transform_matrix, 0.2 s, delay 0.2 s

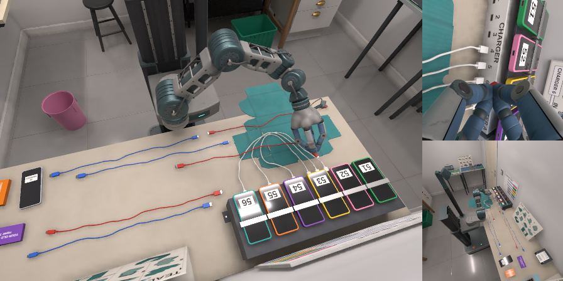R 516 434 942, 74 18 -65, 61 -59 54, 0, tips 0 -9 158, 9 0 158, 0 9 158, -9 0 158. Base. Camera 779 -64 1668, -47 17 -86, 29 96 2
matrix: 0.283 0.607 0.743 0.516 0.791 -0.586 0.178 0.434 0.543 0.537 -0.645 0.942; gripper: 0.000; thumb: 0.000 -0.009 0.158; index: 0.009 0.000 0.158; middle: 0.000 0.009 0.158; ring: -0.009 0.000 0.158
base: 0.000 0.000 0.000

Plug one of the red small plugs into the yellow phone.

matrix: 0.441 0.467 0.767 0.533 0.716 -0.698 0.013 0.407 0.541 0.543 -0.642 0.940; thumb: 0.000 0.021 0.136; index: -0.034 0.000 0.121; middle: 0.000 -0.033 0.122; ring: 0.033 0.000 0.122
